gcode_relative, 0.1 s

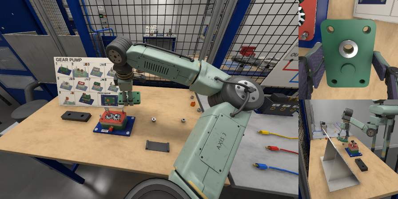R 626 195 979, 26 10 -96, 93 25 28, 74. Base. Camera 240 16 1295, 76 14 -63, 18 -98 0

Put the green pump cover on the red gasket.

G91 G1 X-11.9 Y15.7 Z5.2 A-1.6 B4.3 C-3.1 S64.0
